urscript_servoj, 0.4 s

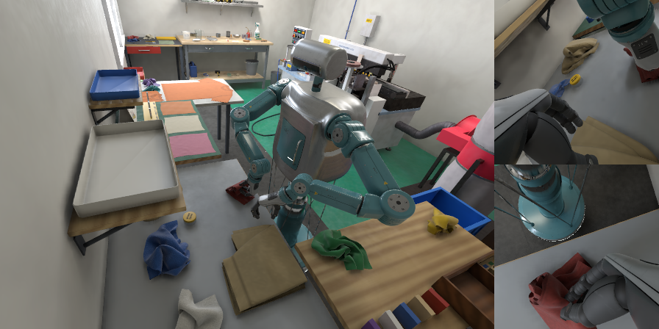R joints 77 -10 -111 81 68 -89 -19, 358 -1 62, 37 -75 -55, -24 50 -83, 2, tips 16 35 126, 22 51 126, 2 51 125. L joints 8 73 -24 136 47 -54 27, 365 265 143, 0 0 -100, -88 48 0, 45, tips 15 -17 124, 21 -77 126, 4 -77 125. Torso joints 357. Base. Camera 721 805 860, -34 -73 -59, -92 37 7
servoj([1.3457, -0.1729, -1.9309, 1.4074, 1.1854, -1.5538, -0.3236]) # right
rq_move(251) # right
set_thumb([0.016, 0.035, 0.126]) # right
set_index([0.022, 0.051, 0.126]) # right
set_middle([0.002, 0.051, 0.125]) # right
servoj([0.1419, 1.2743, -0.4215, 2.3713, 0.8250, -0.9490, 0.4684]) # left
rq_move(135) # left
set_thumb([0.015, -0.017, 0.124]) # left
set_index([0.021, -0.077, 0.126]) # left
set_middle([0.004, -0.077, 0.125]) # left
set_torso([0.357])
set_base([0.000, 0.000, 0.0000])

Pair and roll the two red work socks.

servoj([1.2504, -0.2180, -1.9054, 1.3279, 1.0853, -1.5952, -0.3692]) # right
rq_move(255) # right
set_thumb([0.019, 0.073, 0.108]) # right
set_index([0.018, 0.028, 0.114]) # right
set_middle([0.005, 0.040, 0.119]) # right
servoj([0.1436, 1.2740, -0.4211, 2.3718, 0.8261, -0.9504, 0.4684]) # left
set_thumb([0.015, -0.016, 0.125]) # left
